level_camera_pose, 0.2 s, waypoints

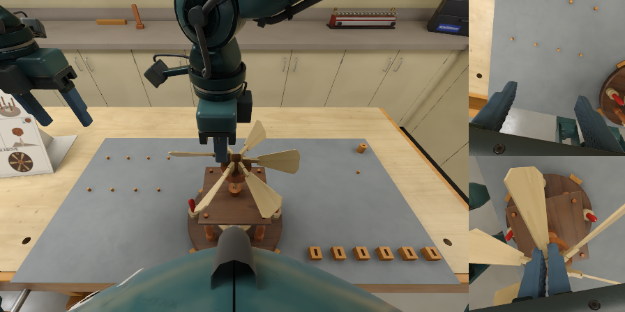R -23 252 242, -1 100 0, 0 0 100, 5. L -329 233 316, 0 100 0, 100 0 -1, 70. Base. Head 0 47. Camera 523, 0 73 68, 100 0 0
R494563310499600500500500600005 L418558329500600500600500499070 B500500500 E500500

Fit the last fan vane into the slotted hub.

R494565310499600500500500600000
